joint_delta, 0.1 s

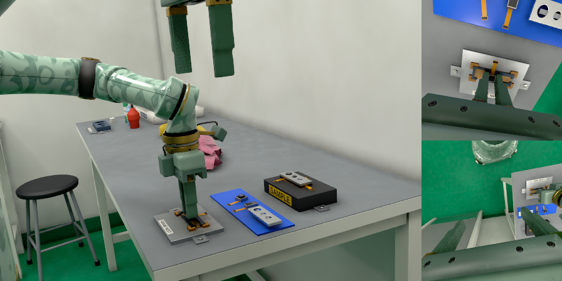R joints 136 33 -96 111 -95 113 -140, 408 -113 313, 0 0 -100, 0 100 0, 110. L joints 89 36 -94 108 108 -99 -79, 460 134 30, 0 -1 -100, -6 -100 1, 13. Torso joints 260. Camera 203 -592 344, 39 89 -23, 90 -42 -10

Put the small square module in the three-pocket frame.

L497499500498495502498496
